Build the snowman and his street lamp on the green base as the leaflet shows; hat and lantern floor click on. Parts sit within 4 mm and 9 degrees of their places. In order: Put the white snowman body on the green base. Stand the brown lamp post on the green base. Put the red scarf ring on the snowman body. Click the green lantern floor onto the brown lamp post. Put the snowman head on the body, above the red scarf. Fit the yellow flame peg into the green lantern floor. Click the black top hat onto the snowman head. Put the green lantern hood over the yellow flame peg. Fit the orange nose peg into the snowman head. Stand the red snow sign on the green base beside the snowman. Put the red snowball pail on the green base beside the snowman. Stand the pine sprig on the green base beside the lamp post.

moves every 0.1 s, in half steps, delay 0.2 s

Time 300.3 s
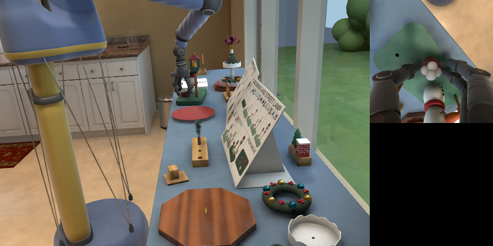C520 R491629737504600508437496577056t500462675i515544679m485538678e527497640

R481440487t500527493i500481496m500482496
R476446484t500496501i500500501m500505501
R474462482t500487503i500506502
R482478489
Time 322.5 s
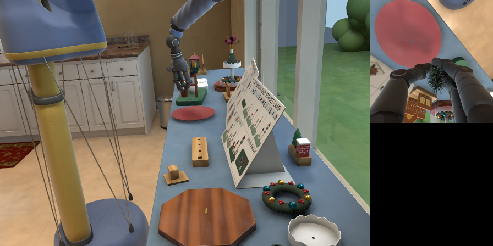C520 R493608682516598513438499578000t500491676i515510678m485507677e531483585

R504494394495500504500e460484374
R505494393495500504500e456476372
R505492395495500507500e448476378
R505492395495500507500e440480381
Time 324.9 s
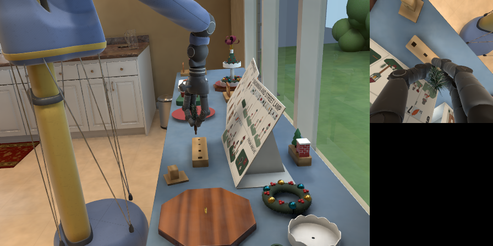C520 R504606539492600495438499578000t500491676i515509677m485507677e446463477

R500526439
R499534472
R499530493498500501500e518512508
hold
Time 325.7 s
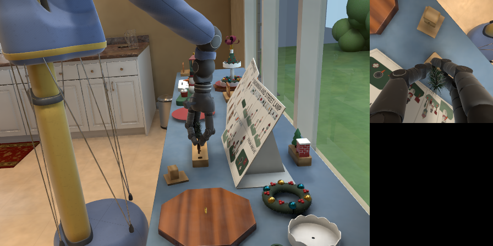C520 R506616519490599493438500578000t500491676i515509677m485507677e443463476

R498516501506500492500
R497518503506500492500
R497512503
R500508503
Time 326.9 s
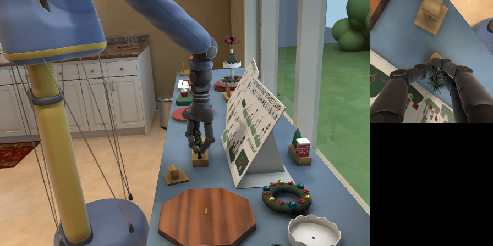C520 R506624519495600496438500578000t500491676i515509677m485507677e445463477

hold
hold
hold
Rt500497500i500502500m500504501
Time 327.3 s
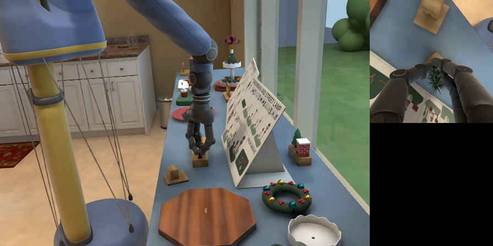C520 R506625519495600496438500578000t500491676i515508677m485507677e446463477

hold
hold
Rt500497499i500502499m500504501
R497498503i500502500m500505502
Rt500497500i500502500
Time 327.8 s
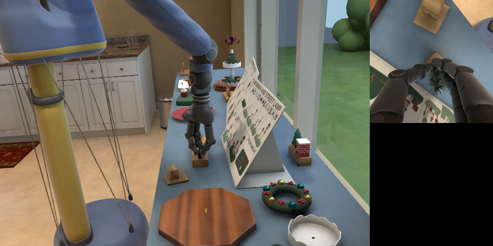C520 R506625519495600496438500578000t500489676i515510677m485509677e446463477

Rt500495501i500502500m500505502
hold
hold
Rt500495501i500502500m500499499
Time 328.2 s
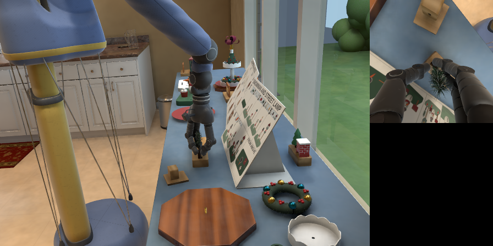C520 R506625519495600496438500578003t500486675i515511677m485512679e446463477

Rm500499499
Rt500495501i500502500
Rt500496500i500502500m500499499
Rt500496500i500502500
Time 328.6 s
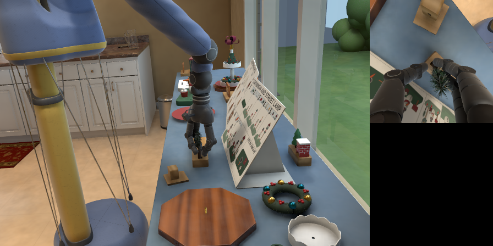C520 R506625519495600496438500578010t500481676i515513676m485514679e446463477

Rt500496500i500502500
Rt500496500i500502500
Ri500502499
Rt500498500i500502500m500500501
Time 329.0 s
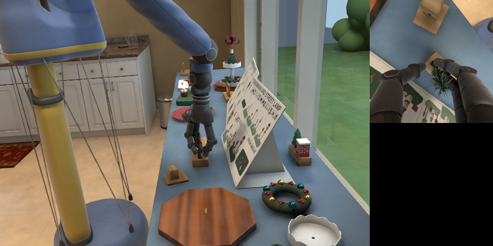C520 R506625519495600496438500578016t500475676i515515676m485513678e446463477

Ri500502500
hold
hold
hold
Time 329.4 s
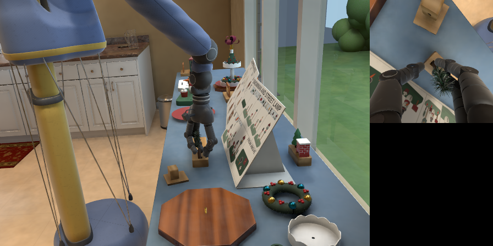C520 R506625519495600496438500578020t500472677i515517676m485513679e446463477

R499498498i500513499m500501500
R502498496i500511497m500502499
R500496497i500511497
Ri500514501
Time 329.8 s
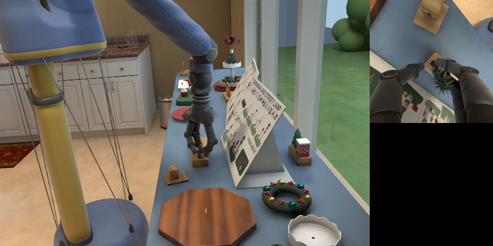C520 R506625519495600496438500578021t500472677i515519676m485513679e446463477

Ri500510504
hold
Ri500501502
Ri500499501
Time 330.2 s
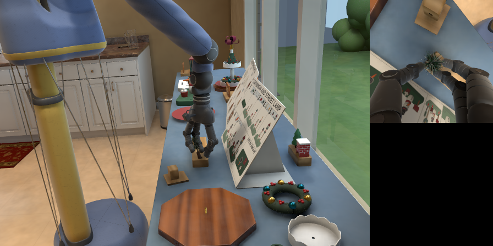C520 R506625519495600496438500578030t500472677i515536675m485514678e446463477

Ri500501501
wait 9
Rt500494500i500494500m500518500
hold
Ri500495500
hold
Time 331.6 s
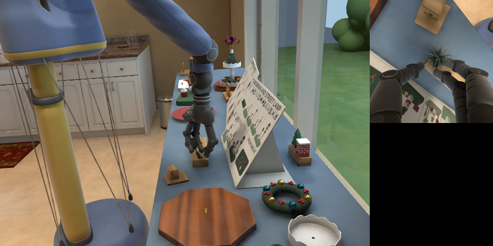C520 R506625519495600496438500578034t500471677i515537678m485517678e446463477

hold
hold
R494496500503500495500
R493492498509500489500
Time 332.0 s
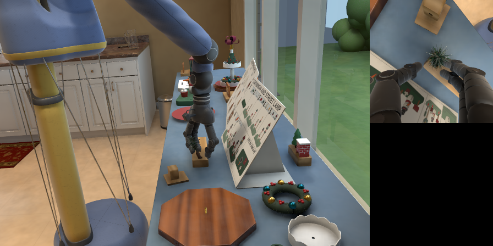C520 R506625519495600496438500578044t500466677i515533678m485532678e446463477

R488490495516498481500e425492474
R484488493522498476500e401494471
R482486492525498474500e392492472
R486486493525498471500e394496475
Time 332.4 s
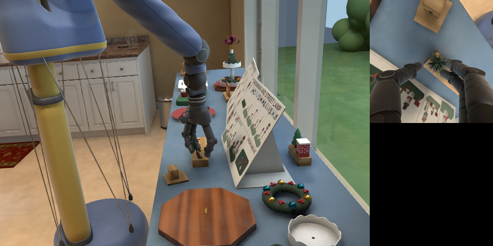C520 R506625518502600502437500578044t500466677i515533678m485532678e437462474

R488488495525498471500
R486488493526498469500
R486488493526496469500
R485488495525496471500e411526495
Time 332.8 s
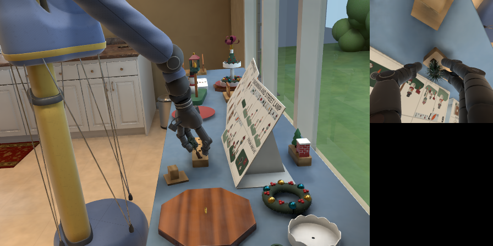C520 R503622517524595522436499577044t500466677i515533678m485532678e414461469

R485488495525498471500
R486490493525498471500
R489492496522498476500
R493492498517498483500
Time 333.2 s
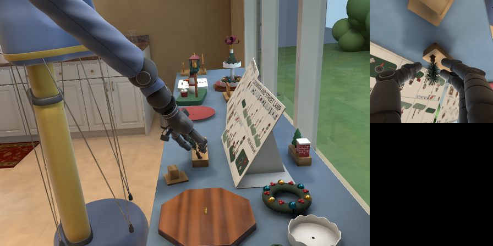C520 R501620515542582538434499575044t500466677i515533678m485532678e394464467

R496494498511498488500
hold
hold
hold
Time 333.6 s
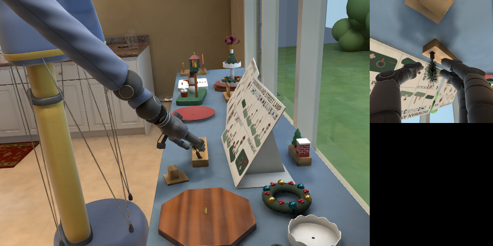C520 R499618514550572547432499574044t500466677i515532678m485532678e384469468

hold
hold
R503498503
R505500503
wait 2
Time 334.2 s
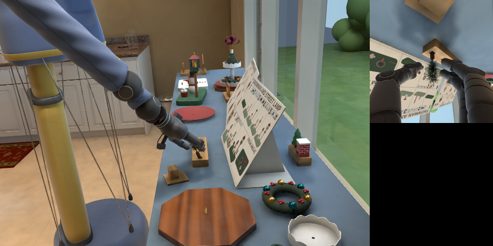C520 R500618514550572547432499574044t500466677i515532678m485532678e384470468

R500496503
Rt500504500i500496500m500496500
R497498500t500504499i500496499m500497499
R496498498t500516495i500488497m500488497
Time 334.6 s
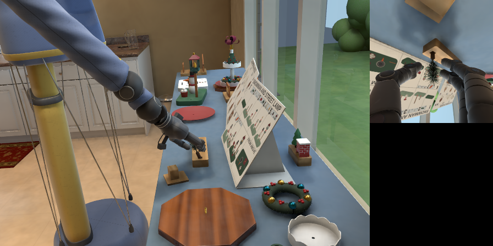C520 R500618514550572547432499574044t500466677i515532678m485532678e385470468

R494498500t500504499i500497499m500497499
R496498501t500513496i500489497m500490498
Rt500494503i500503502m500503502
Rt500493503
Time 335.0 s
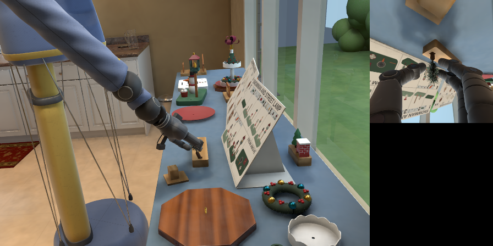C520 R499618514550572547432499574027t500476674i515525677m485525676e384469468

Rt500491503i500505502m500505502
Rt500496501i500502501m500502501
Rt500505500i500495500m500496500
Rm500495500
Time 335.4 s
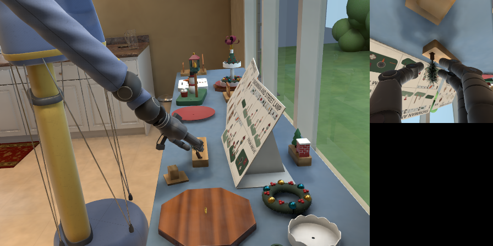C520 R499619514550572547432499574036t500470677i515527678m485528678e384469468

Rt500506500i500494500m500494500
Rt500506500i500494500m500495500
Rt500501500i500494500m500494500
Rt500503499i500498499m500498499
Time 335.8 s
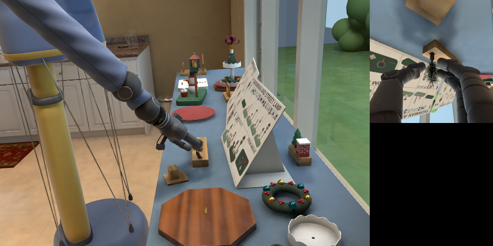C520 R499619514550572547432499574026t500475677i515523679m485523678e384469468

Rt500506497i500497498m500497498
Rt500508497i500497498
Rt500508498i500495499m500496499
hold
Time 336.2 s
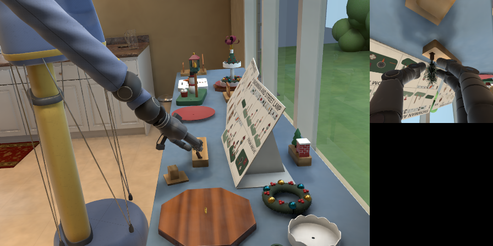C520 R499619514550572547432499574023t500476677i515521678m485521678e384469468

Ri500494498
Rt500505498
hold
R500494500t500503499i500496499m500498499
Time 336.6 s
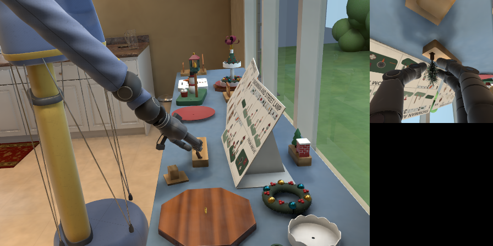C520 R499619514550572547432499574021t500478677i515521678m485521678e384469468

R493476495
R488456492e477480501
R485450497e477474501
R486454515
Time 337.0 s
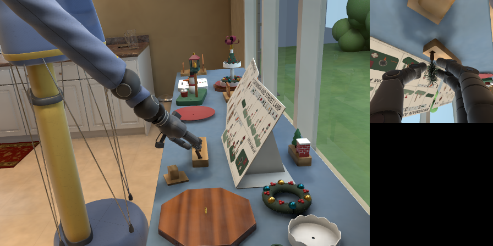C520 R498615513550572547433499574021t500478677i515521678m485520678e383468468

R492462543498500501500
R500468574497500503500e502494499
R504474594497502503500e510502497
R505476607498502504500e521506497
